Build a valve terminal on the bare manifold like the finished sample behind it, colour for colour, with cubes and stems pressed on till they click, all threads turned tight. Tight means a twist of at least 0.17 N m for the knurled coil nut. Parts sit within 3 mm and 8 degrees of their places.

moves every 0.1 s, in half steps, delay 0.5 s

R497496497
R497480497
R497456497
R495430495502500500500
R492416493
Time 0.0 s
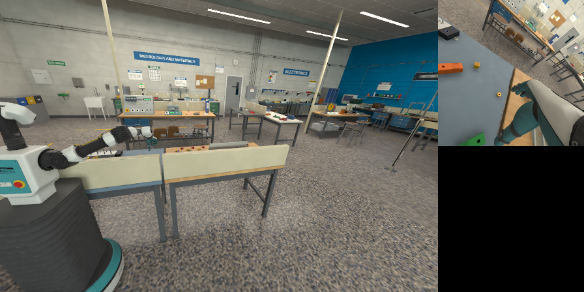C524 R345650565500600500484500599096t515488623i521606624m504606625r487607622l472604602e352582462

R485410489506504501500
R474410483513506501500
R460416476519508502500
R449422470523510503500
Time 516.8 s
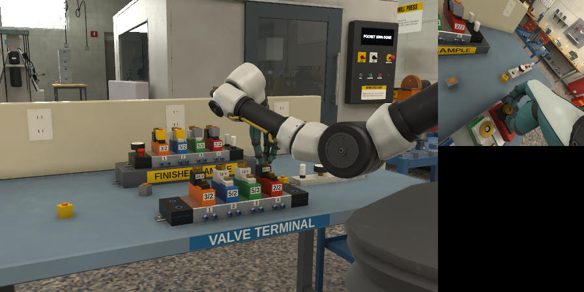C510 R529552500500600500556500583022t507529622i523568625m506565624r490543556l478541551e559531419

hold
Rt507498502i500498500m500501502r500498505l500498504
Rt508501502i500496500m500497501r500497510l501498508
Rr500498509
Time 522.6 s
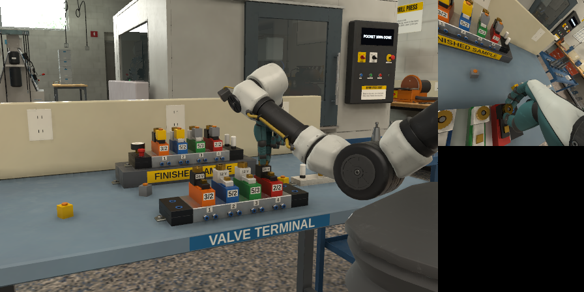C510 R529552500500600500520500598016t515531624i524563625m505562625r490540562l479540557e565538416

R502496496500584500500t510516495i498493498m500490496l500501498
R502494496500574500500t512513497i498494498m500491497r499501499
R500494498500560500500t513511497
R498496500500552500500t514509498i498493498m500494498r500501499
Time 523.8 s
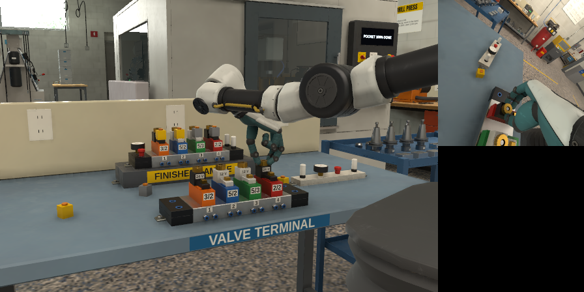C510 R529552500501600500598499522016t512531624i525563626m506560625r490543556l478541551e551505430

Rt500496500i500504500m500504500
Rt501495500i500506500m500507500r500499501l500499501
Rt502495500m501507500r500497503l500499504
Rt502498500i499502500r500498506l500499503
Rm501501500l501499506
R502490496500498500500r500500503
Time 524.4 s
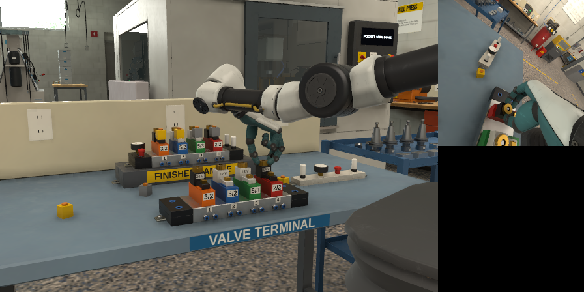C510 R529552500500600500598500521019t513529624i525565626m505562625r490543556l478541551e551505430

R502476498500492500500r500500502l501499504
R502470502500478500500r500500502
R503478506500456500500r500500502
R505492508500440500500r500500502
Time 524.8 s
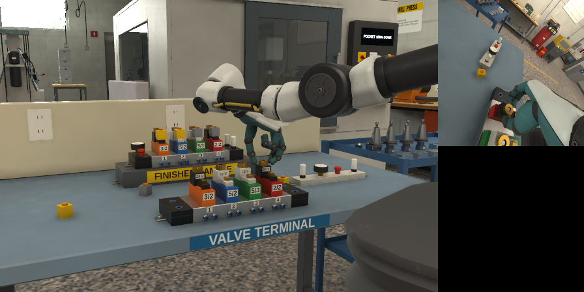C510 R528552500500600500598500522031t515524624i524570626m506570625r490540560l478540555e551505430

R507496511502432500500r500500502
R507496513502432500500
R508496515500432498500
R510498517500432498500
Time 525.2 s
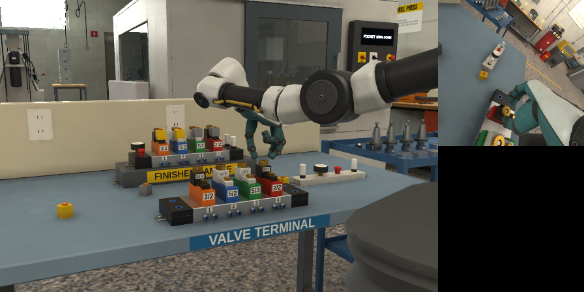C510 R529548501500600500596500528030t515525624i524570626m507569625r490540563l479539559e552508429

R513498523500430500500
R515498527500430500500
R522494534502432500500
R524496538502432500500
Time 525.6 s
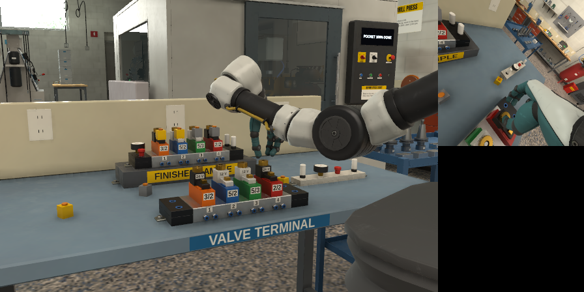C510 R530548504500600500569500572030t515525624i524570626m507569625r490540566l479539560e557523424

R527496543500432500500
R529496549500432500500
R534496555500432502500
R536498556500430502500
